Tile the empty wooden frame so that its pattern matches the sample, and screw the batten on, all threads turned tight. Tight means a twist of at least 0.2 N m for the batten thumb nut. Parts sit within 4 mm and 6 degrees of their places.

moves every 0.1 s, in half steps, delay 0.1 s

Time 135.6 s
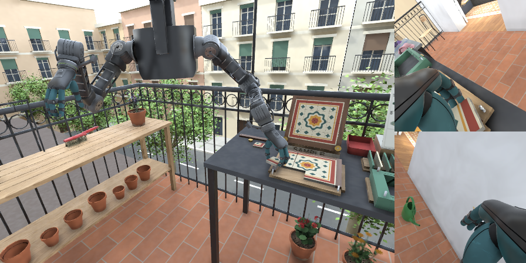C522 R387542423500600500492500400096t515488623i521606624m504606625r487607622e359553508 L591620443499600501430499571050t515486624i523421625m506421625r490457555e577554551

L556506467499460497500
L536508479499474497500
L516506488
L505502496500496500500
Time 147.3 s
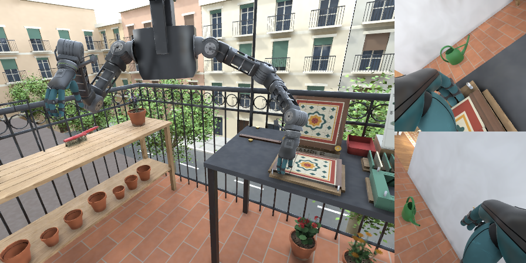C522 R387542423500600500492500400096t515488623i521606624m504606625r487607622e359553508 L594626444511598517554479582062t515492625i524414625m506414625r490460566e592534533

Le470552518
Le464558517
L502500501e459558512
L503498499e457558509
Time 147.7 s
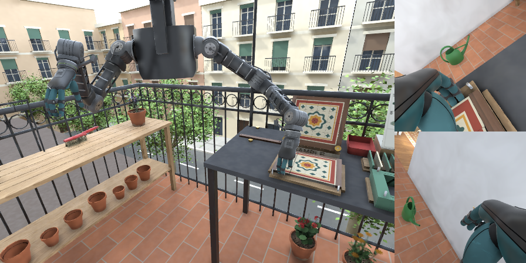C522 R387542423500600500492500400096t515488623i521606624m504606625r487607622e359553508 L594626445511598517554479582062t515492625i524414625m506415625r490460566e585545537

L503498499e452556504
Le449554498
L502500501501500498500e445552493
Le443548488
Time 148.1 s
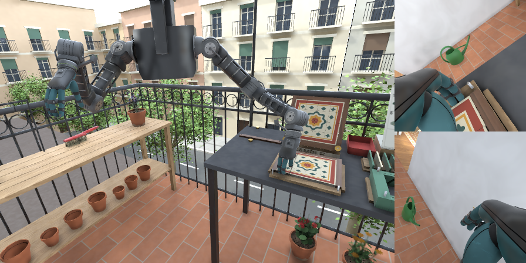C522 R387542423500600500492500400096t515488623i521606624m504606625r487607622e359553508 L594626445511598517554480582063t515492625i524414625m506414625r490460566e575556536

Li500501500e457534488
hold
hold
hold
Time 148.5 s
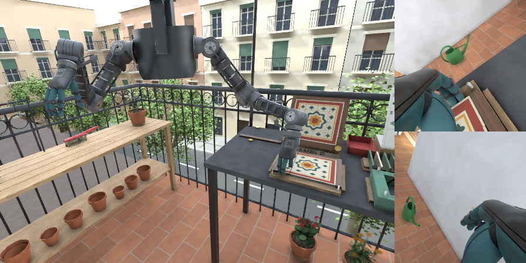C522 R387542423500600500492500400096t515488623i521606624m504606625r487607622e359553508 L594626445511598518554479582063t515492625i524414625m506414625r490460566e569561535

Lm500501500
hold
L497496496
L495490493500498500500i499502500m500502500
L493476501m500501500
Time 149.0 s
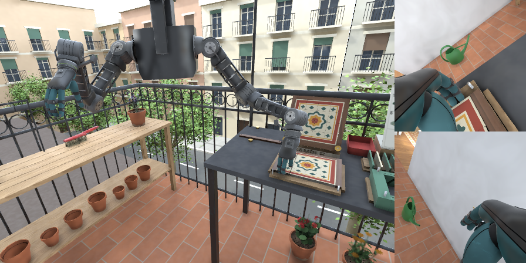C522 R387542423500600500492500400096t515488623i521606624m504606625r487607622e359553508 L594625444511598518553479582062t515492625i524415625m506415625r490460566e569561535

L491462520496500503500i500500499
L486468556493502505500i500499500
L482486593489502508500t500497500i500504500m500504500
L478498620485500510500t500490500i500506501m500505500
